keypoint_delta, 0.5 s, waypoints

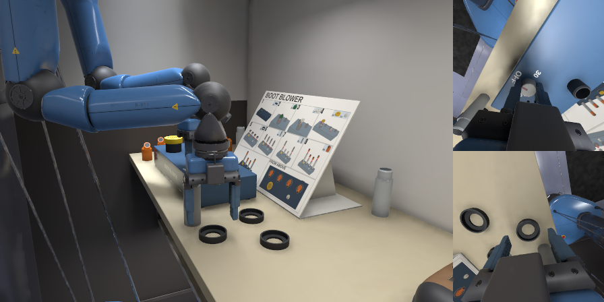R -27 280 607, 1 100 0, -98 1 -22, 78. L -79 242 854, 0 100 0, 66 0 76, 31. Base. Camera 330, 0 24 97, 100 -1 0

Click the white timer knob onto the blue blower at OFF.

R500500500 L500518501492500490508500508 B500500500
